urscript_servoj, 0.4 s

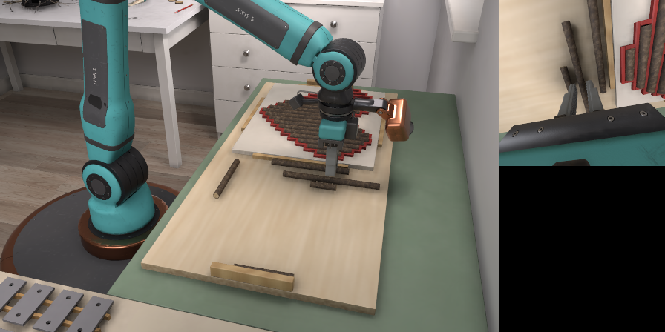R joints 29 4 112 0 64 -9, 586 -287 55, 0 0 -100, 34 94 0, 19. Camera 372 -1155 603, 4 85 -52, 100 -6 -2
servoj([0.4993, 0.0643, 1.9608, 0.0003, 1.1136, -0.1528])
rq_move(211)

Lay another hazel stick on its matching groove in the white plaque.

servoj([0.4984, 0.0636, 1.9643, 0.0003, 1.1113, -0.1520])
